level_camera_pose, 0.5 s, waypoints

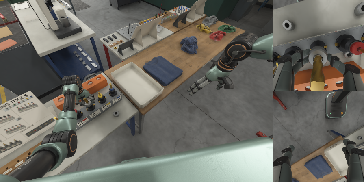R 337 455 326, 0 100 0, -99 0 -16, 126, tips 0 -75 146, 12 74 147, -12 74 147. L -346 709 390, 0 100 0, -91 1 -40, 41, tips 0 29 145, 12 -29 146, -12 -29 147. Base. Camera 875, 0 82 57, 100 0 0
R584614331500600500401500484126t500500500i500500500m500500500 L413677348500600500409501460041t500500500i500500500m500500500 B500500500

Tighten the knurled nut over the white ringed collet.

L414677348500600500424500565025t500473490i500523493m500523493
